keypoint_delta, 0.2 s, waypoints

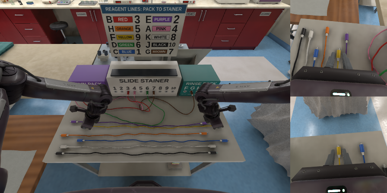R 404 631 324, 58 82 1, 1 0 -100, 24. L -336 631 322, -58 82 0, 1 0 100, 24. Base. Head 0 50. Camera 663, 0 77 64, 100 0 0

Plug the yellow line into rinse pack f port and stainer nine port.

R504512500500499500501499500 L494511500501500500501500500 B500500500 E501500
